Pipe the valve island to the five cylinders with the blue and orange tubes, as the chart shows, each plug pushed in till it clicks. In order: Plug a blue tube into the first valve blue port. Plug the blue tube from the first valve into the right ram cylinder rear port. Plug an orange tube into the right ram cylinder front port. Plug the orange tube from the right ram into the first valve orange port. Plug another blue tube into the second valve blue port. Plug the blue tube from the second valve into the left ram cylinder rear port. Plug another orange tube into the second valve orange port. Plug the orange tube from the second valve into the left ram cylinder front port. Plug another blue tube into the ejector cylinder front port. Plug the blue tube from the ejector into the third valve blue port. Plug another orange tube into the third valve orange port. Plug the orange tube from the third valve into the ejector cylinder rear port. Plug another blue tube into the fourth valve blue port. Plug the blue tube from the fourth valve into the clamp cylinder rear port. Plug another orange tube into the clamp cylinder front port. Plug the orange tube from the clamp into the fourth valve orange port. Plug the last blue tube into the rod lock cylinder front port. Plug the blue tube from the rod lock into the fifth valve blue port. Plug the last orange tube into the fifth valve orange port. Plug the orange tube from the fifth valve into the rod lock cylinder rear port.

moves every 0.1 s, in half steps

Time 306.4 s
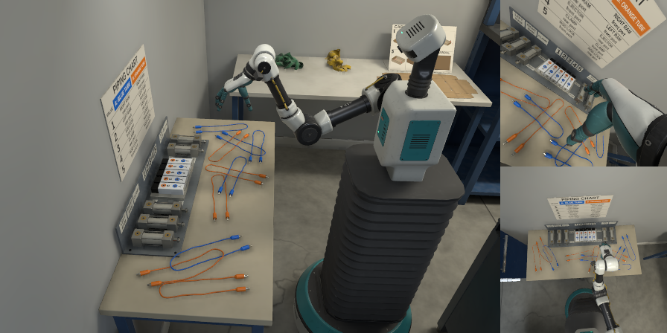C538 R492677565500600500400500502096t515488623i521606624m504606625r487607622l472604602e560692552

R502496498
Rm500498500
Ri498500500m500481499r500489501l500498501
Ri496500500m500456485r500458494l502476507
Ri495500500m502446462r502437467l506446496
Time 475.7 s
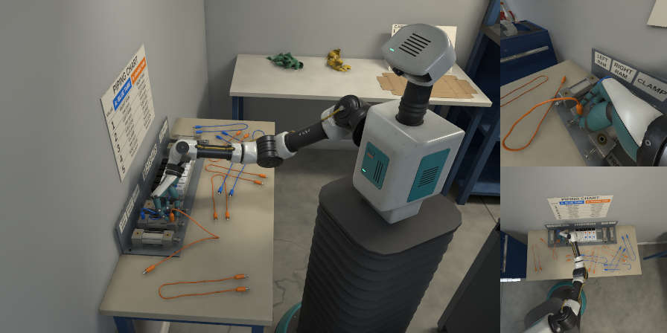C538 R440735480532578446416498446012t515528624i515566625m506543574r490540566l479539560e525696521

R486452522502504500500
R479424525502508500500
R481416508508518501500
R494432481514532500500
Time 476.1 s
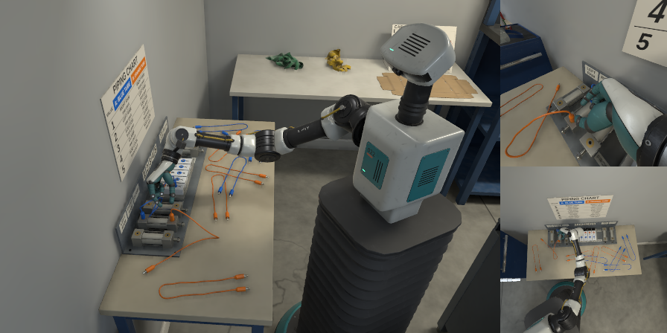C538 R436722484527580446411499454013t515527624i515566625m506543574r490540566l479539560e523692524

R505450455518542500500
R508454443520552500500
R508456441522558498500
R506462449519558494500
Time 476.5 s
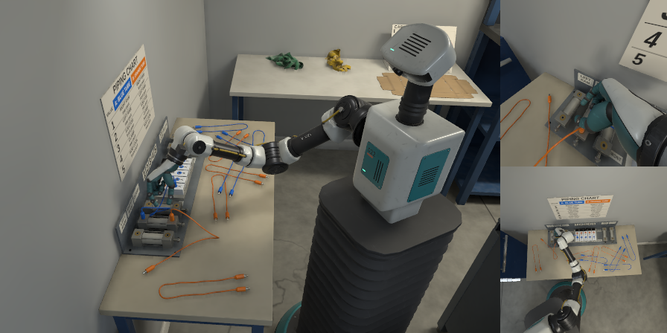C538 R436714473510587451401505489013t515527624i515567625m506543574r490540566l479539560e529701518

R504470463517552494500
R502482480513540494500
R503490490509526495500
R504494496506514495500
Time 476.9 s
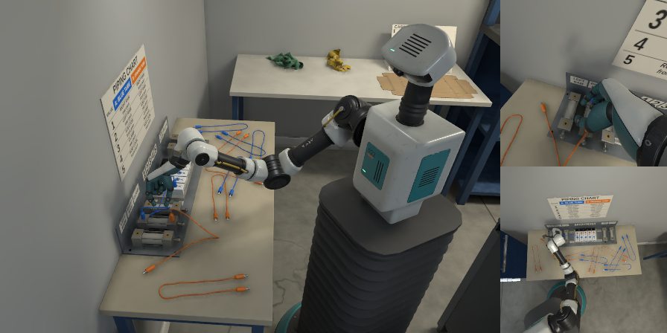C538 R436711470501590457401508514013t515527624i515567625m506543574r490540566l479539560e529705504

hold
R504498498502500500500
hold
hold
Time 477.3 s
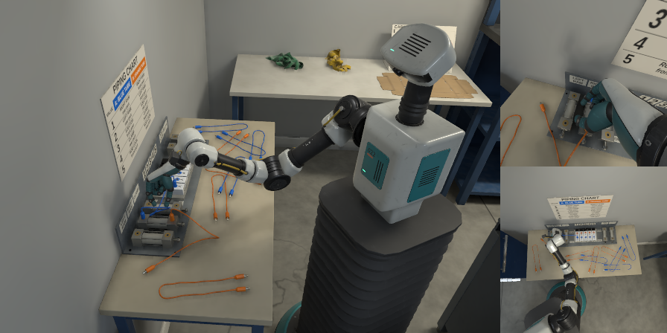C538 R436711470501591458402508515013t515527624i515567625m506543574r490540566l479539560e529705502

B502503501
B508513504
B515526507
B519534509
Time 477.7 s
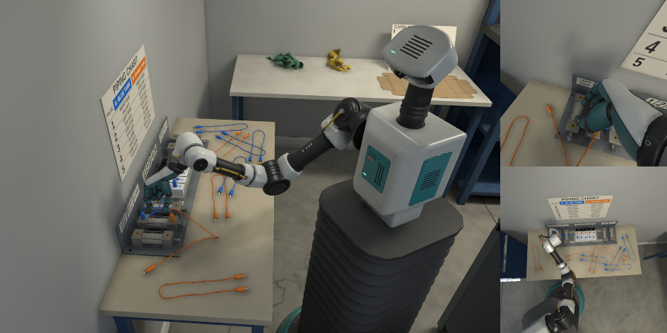C538 R435711460502590457401508514013t515527624i515567625m506543574r490540566l479539560e528705494

B519534509
B515525507
hold
hold
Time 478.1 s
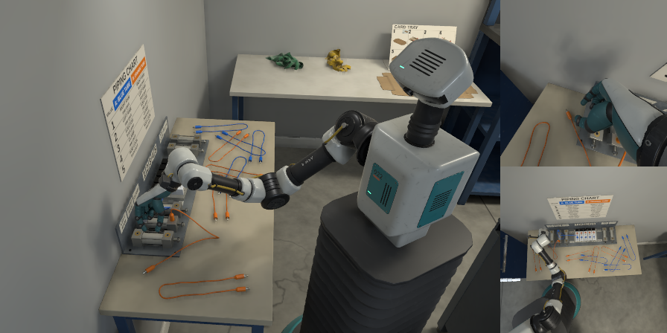C538 R434711444503591459401508512013t515527624i515567625m506543574r490540566l479539560e526705482

hold
hold
hold
hold
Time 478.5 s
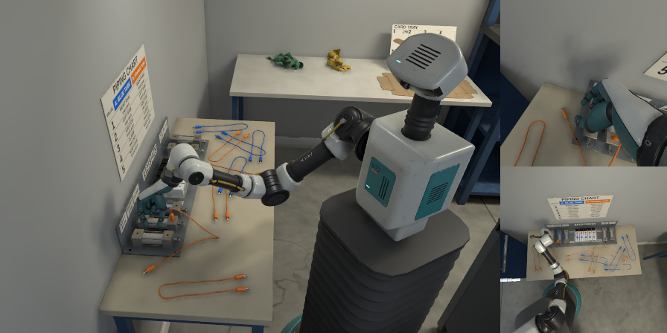C538 R434711447503591458401508512013t515527624i515567625m506543574r490540566l479539560e526705482

hold
hold
hold
hold
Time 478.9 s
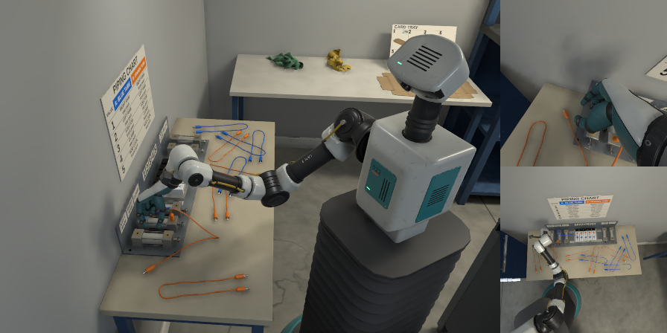C538 R434711447503591458401508512013t515527624i515567625m506543574r490540566l479539560e526705482

hold
R504498496502506500500
R503500492506514501500
R501510488510528501500
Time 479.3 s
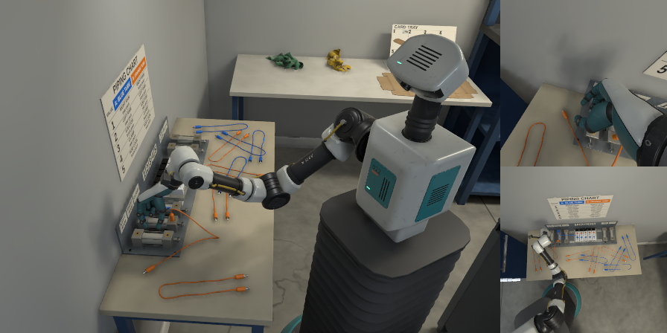C538 R434712446500592460402508518013t515527624i515567625m506543574r490540566l479539560e526706480

R498518482516540500500
R495530472520550500500
R492540463522556498500
R491558459524560495500
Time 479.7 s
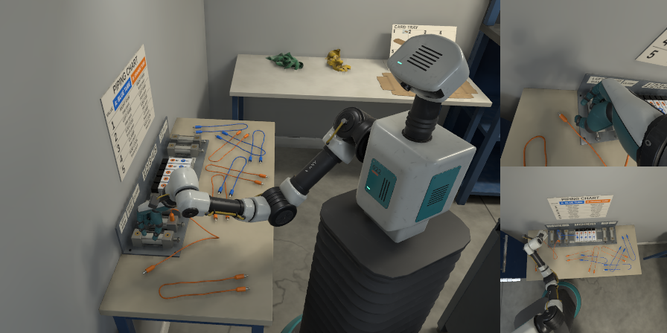C538 R432719442490596474414505551013t515527624i515567625m506543574r490540566l479539560e529706462

R490568461524560495500
R495574470520546496500
R498570482512528497500
R501556494
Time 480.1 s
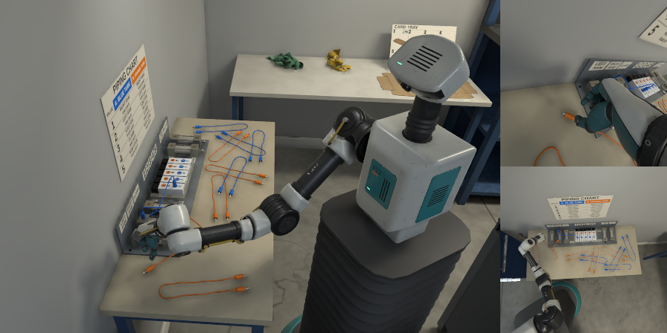C538 R430734437488598488432500573013t515527624i515567625m506543574r490540566l479539560e529701449

R502534498502504500500
R504516500
hold
hold
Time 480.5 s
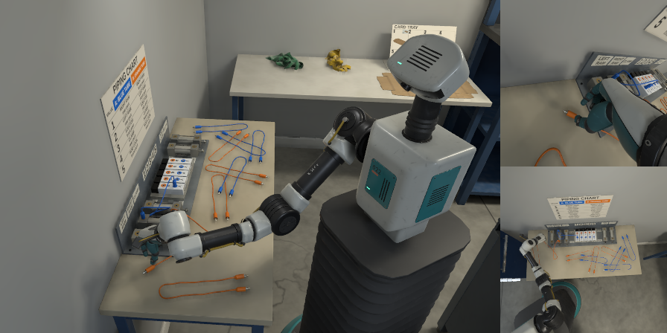C538 R430737437488599489432500574013t515527624i515567625m506543574r490540566l479539560e530701449

hold
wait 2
R502506496
R501518494
R501528494
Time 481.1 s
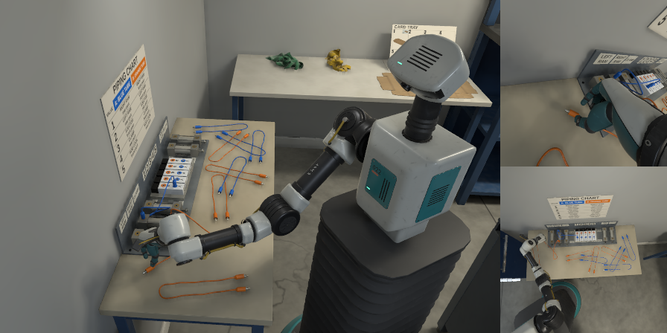C538 R430740436488599489432500574013t515527624i515567625m506543574r490540566l479539560e530701449

R501532494498498502500
R504530496
R504526498
R502518498
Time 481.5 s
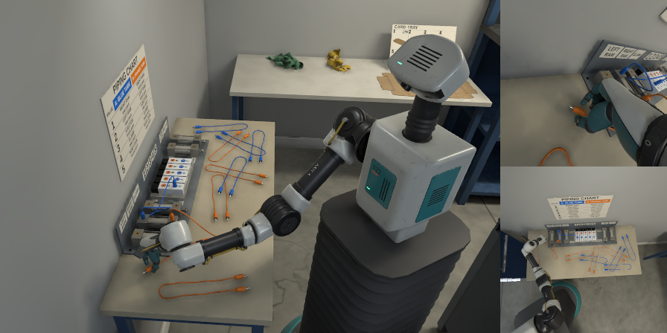C538 R430747436487598488432500573013t515527624i515567625m506543574r490540566l479539560e530702449

R502514500
hold
hold
hold
Rt500505500i500495500
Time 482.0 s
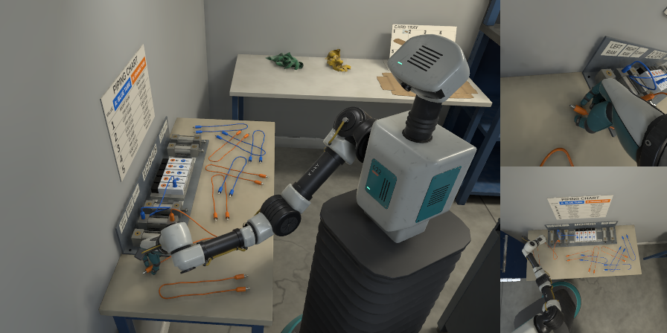C538 R430748436487598487432500573013t515527624i515567625m506543574r490540566l479539560e530702449

hold
Rt500506500i500495500
Rt500505500i501495500
Rt500505500i501495500
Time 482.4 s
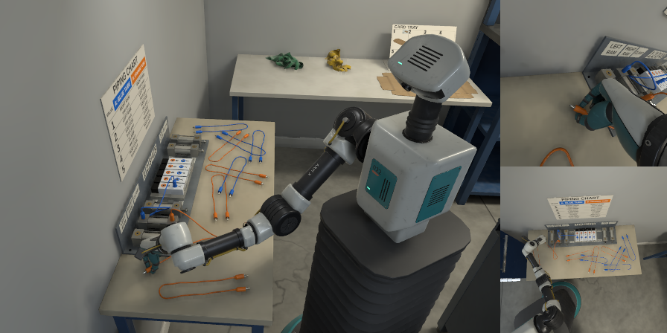C538 R430748436487598487432500573005t515532625i516560626m506543574r490540566l479539560e530702449

Rt500505500i501495500
Rt500503499i500498499
Rt501512496i502489496m500500499r500500498l500501499
Rt502522491i503480491m500500497r500500497l500500497
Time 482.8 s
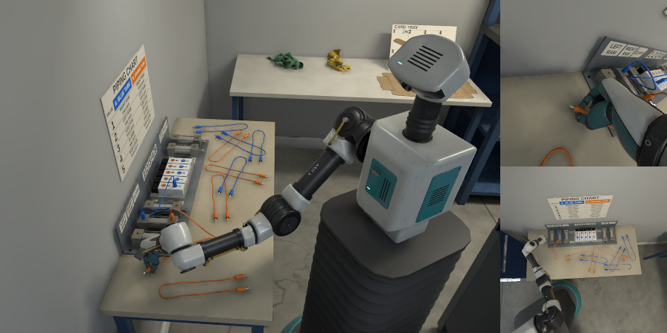C538 R430748436487598487432500573002t515534625i516558625m506544574r490540565l479539559e530702449

Rt503528488i505475488r500500497
Rt503526489m500500497r500500497l501500497
Rm500500497r500500497
Rm500500497r500500497l501501498
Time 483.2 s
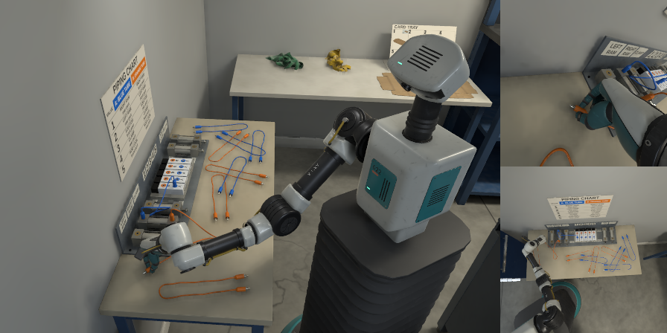C538 R430748436487598488432500573000t516535624i516557625m506544570r490540561l479539555e530702449

Rm500500497r500500497l500500498
hold
R504496498m500500497r500501497l500500498
R506486499500504500500t502523491i504478490m500500497l500501498
R512472499500508500500t501516494i503484494m500500497
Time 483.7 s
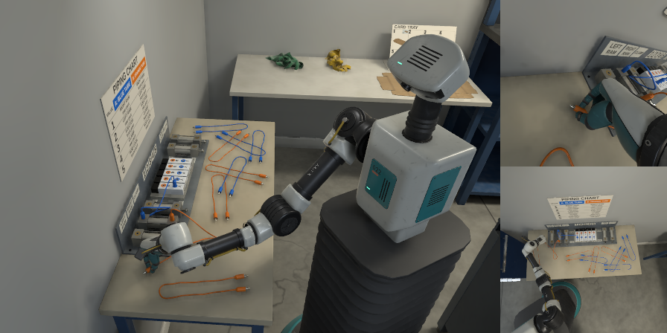C538 R430748436487598488432500574001t515535624i516558625m506544566r490540558l479540552e530702449

R530466499500524502500t501511496i502489496m500500497r499501498l500501499
R550472498500540500500m500501498l500501499
R564482499500550500500t502513496i501487495r500501499
R564492499500552500500t502516495i502485494r500502500l500501499
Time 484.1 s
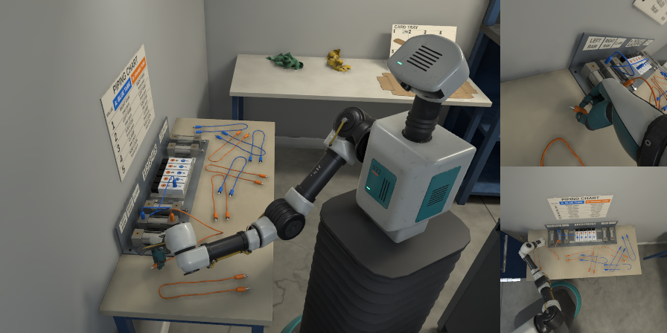C538 R438743436484598491451500587002t515534624i516558625m506545563r490541556l478541551e534704446

R561506501500550500500t503519493i503482493
R554516500500546500500t503522492i504480492r500501500
R536522500502530500500t503524490i504478490
R518518498502514500500t503519493i500481492
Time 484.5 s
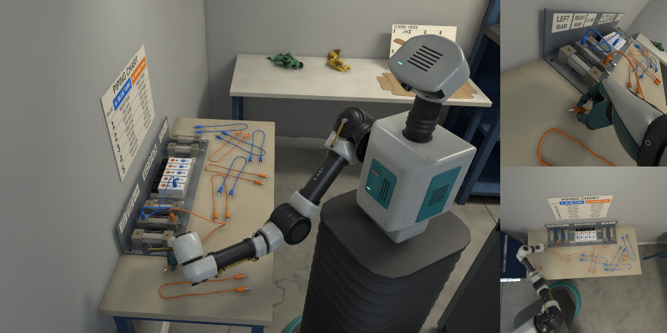C538 R448746436482598496478500598000t512536624i522556625m506545563r490543556l478542551e537704443

R506510499t503505499i496493497
R502502500t504497501i499501500
Rt503496500i499504500
Rt502495500i499505500
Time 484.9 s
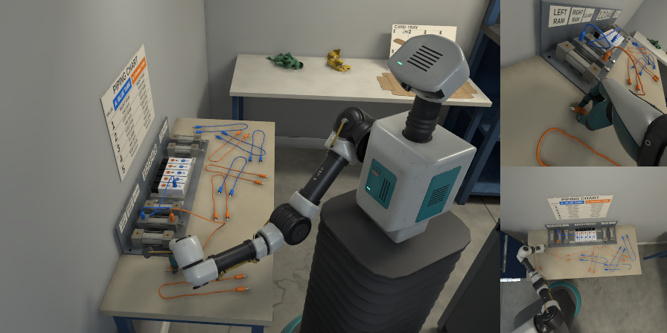C538 R448747436482598496480500598005t514532624i517559625m506545563r490543556l478542551e537704443

Rt501493500i498508500m500499505r500499502l500498504
Rt500496500m500500505r500498506l500499503
Rt500498500m500497505r500498506l501498505
Rm500499505r500500502l501499503
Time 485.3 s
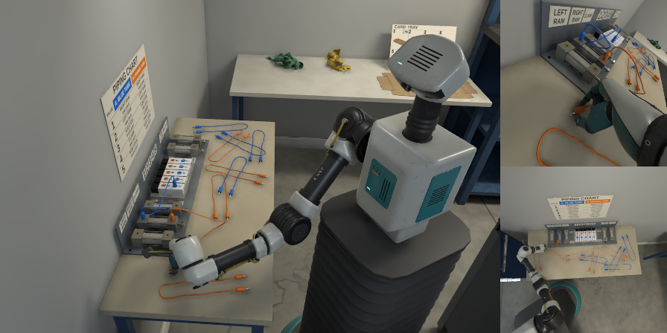C538 R448747436482598496480500598014t515527624i516567625m507544568r490541561l478540554e537704443

Rm500500505r500499503
Rr500499503l500500502
Rm500500502
Rm500500502r500500502l500500502
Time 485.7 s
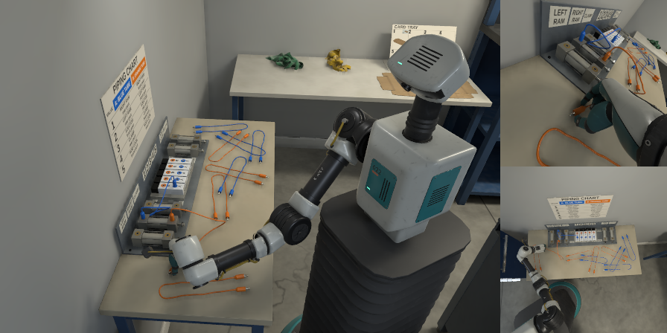C538 R448747436482598496480500598014t515526624i516567625m507543573r490540565l478539558e537704443

hold
R504488500l500500501
R502476500l501500501
R502452498
R502422498
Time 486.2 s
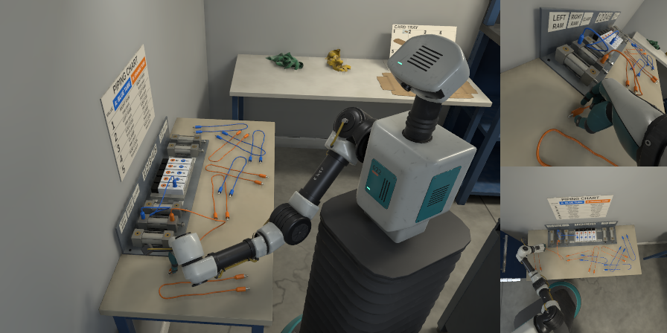C538 R448743436482598496480500598014t515526624i516567625m507543574r490540566l479539559e537704442

R502396500
R502384500
R502386500
R504400500
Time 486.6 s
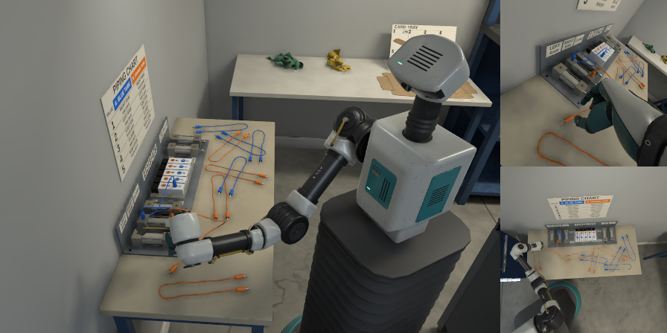C538 R448723436481598496480500598014t515526624i516567625m507543574r490540566l479539559e534700440

R504422500
R502446498
R502470498
hold
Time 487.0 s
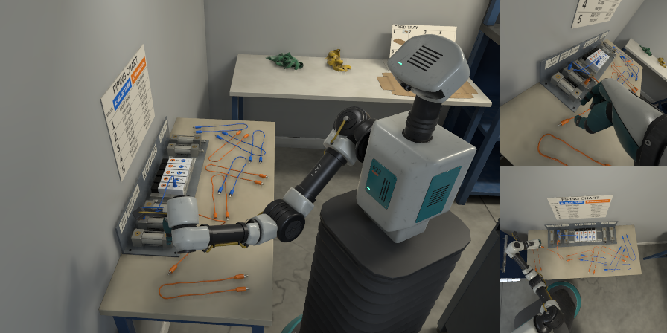C538 R448711436482598496480500598014t515526624i516567625m507543574r490540566l479539559e531696438

R504494500
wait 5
R504498498
hold
hold
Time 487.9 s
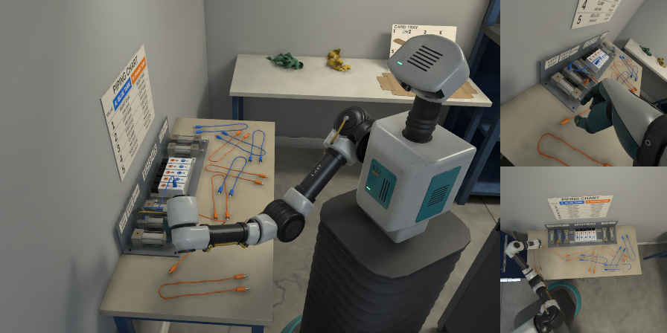C538 R448711436482598496480500598014t515526624i516567625m507543574r490540566l479539559e531696438

hold
B500498500
B498493500
B496485500
B493477500
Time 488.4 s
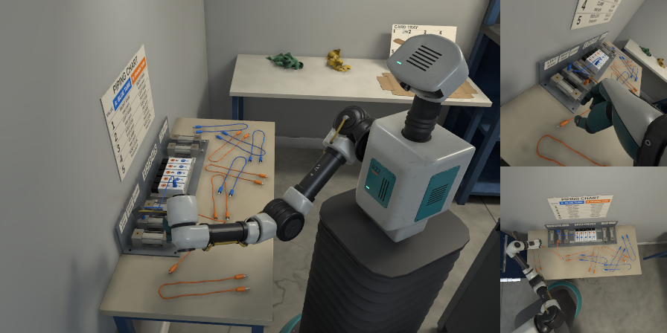C538 R448711438482598497480499598014t515526624i516567625m507543574r490540566l479539559e531696441

R501496508 B491470500
B490464500
B488459500
B487456501
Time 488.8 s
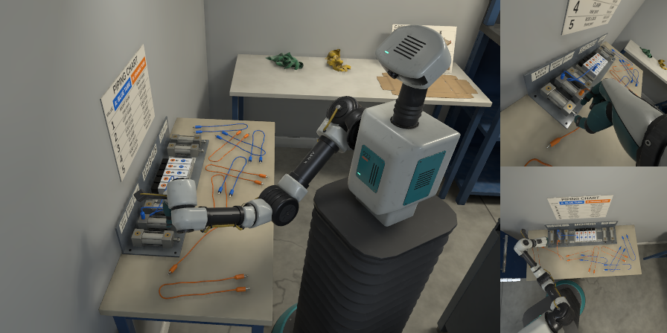C538 R445711454482598496480500598014t515526624i516567625m507543574r490540566l479539559e528696456

B487454501
B487453500
B487455500
B487457500
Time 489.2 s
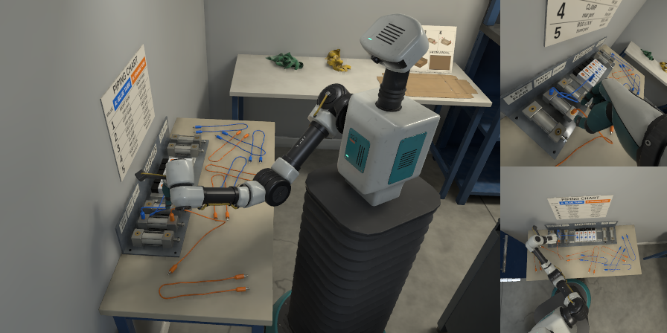C538 R441711474482598496480500598014t515526624i516567625m507543574r490540566l479539559e524696476

R503496494500500500500 B488460500
R504496498 B490466500
B492471500
B494479500
